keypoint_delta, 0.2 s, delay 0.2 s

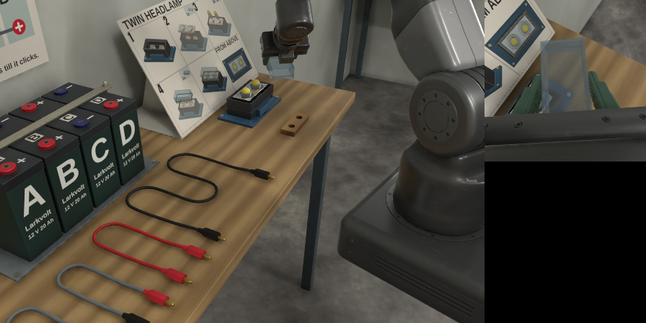R 94 461 1163, -8 70 71, 99 -2 13, 57. Base. Camera 585, 0 56 83, 100 0 0

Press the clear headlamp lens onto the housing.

R440501481560502516538504474 B500500500
